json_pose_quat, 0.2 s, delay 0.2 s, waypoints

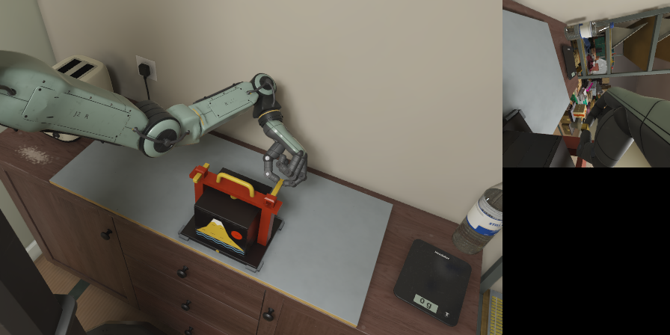R 318 -511 1006, -69 24 -68, -42 -90 11, 1, tips 22 41 128, 24 68 131, 8 54 78, -14 51 70. Base. Camera -374 -378 1798, 69 -5 -72, 0 -100 7
{"arm": {"position": [0.318, -0.511, 1.006], "rotation": [0.035, -0.890, 0.222, 0.397], "gripper": 0.001, "thumb": [0.022, 0.041, 0.128], "index": [0.024, 0.068, 0.131], "middle": [0.008, 0.054, 0.078], "ring": [-0.014, 0.051, 0.070]}, "base": [0.000, 0.000, 0.000]}

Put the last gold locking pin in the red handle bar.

{"arm": {"position": [0.298, -0.501, 1.006], "rotation": [0.038, -0.893, 0.230, 0.385], "gripper": 0.000, "thumb": [0.023, 0.044, 0.127], "index": [0.026, 0.064, 0.130], "ring": [-0.013, 0.051, 0.070]}, "base": [0.000, 0.000, 0.001]}
